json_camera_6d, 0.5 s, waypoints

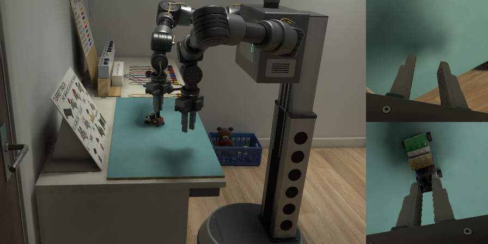R -108 -60 1722, -5 93 36, 66 -25 71, 15. L 20 21 1474, -4 93 37, 65 -25 71, 30. Base. Camera 668, 4 -93 -36
{"right": {"position": [-0.108, -0.060, 1.722], "rotation": [-0.753, -0.272, 0.600, 0.657, -0.246, 0.713], "gripper": 0.015}, "left": {"position": [0.020, 0.021, 1.474], "rotation": [-0.755, -0.269, 0.598, 0.654, -0.251, 0.713], "gripper": 0.030}, "base": [0.000, 0.000, 0.000]}

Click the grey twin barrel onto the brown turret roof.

{"right": {"position": [-0.108, -0.062, 1.722], "rotation": [-0.757, -0.266, 0.596, 0.651, -0.246, 0.718], "gripper": 0.000}, "left": {"position": [0.020, 0.020, 1.474], "rotation": [-0.756, -0.267, 0.598, 0.654, -0.252, 0.713], "gripper": 0.030}, "base": [0.000, 0.000, 0.001]}
